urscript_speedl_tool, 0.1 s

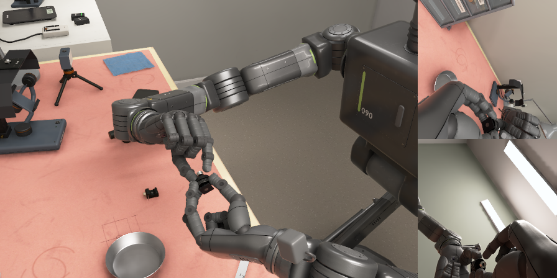R -14 393 464, 32 29 -90, 58 -81 -6, 8, tips 15 31 124, 16 63 125, 6 44 75, -10 40 66, -21 39 60. L -6 402 435, -33 -23 92, 84 -51 18, 14, tips 14 -30 124, 23 -58 125, 6 -60 124, -10 -43 56, -22 -42 51. Camera 616, 0 58 81, 100 0 0

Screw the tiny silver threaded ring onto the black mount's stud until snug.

speedl(in_tool([-0.003, -0.004, 0.001, 0.00, 0.00, 0.00]), a=5) # right
rq_move(249) # right
set_thumb([0.000, 0.011, 0.000]) # right
set_index([0.000, -0.010, 0.000]) # right
set_middle([0.000, 0.000, 0.000]) # right
set_ring([0.000, 0.000, 0.000]) # right
set_little([0.000, 0.000, 0.000]) # right
speedl(in_tool([0.000, 0.000, 0.000, 0.00, 0.00, 0.00]), a=5) # left
rq_move(254) # left
set_thumb([-0.010, -0.002, 0.006]) # left
set_index([0.000, 0.000, 0.000]) # left
set_middle([0.000, 0.000, 0.000]) # left
set_ring([0.000, 0.000, 0.000]) # left
set_little([0.000, 0.000, 0.000]) # left
